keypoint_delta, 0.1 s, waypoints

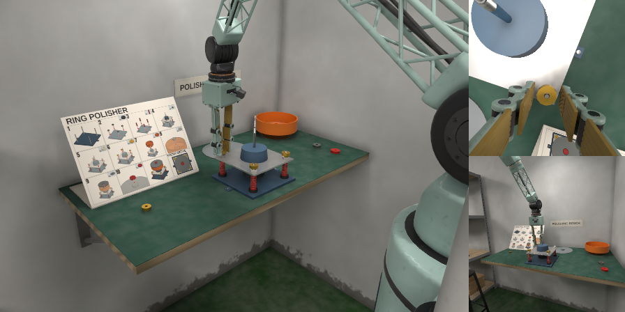R -40 500 1251, 0 100 0, -58 0 -81, 40. Base. Camera 625, 0 39 92, 100 -1 0

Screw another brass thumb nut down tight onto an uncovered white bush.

R499500500483500509517500491 B500500500
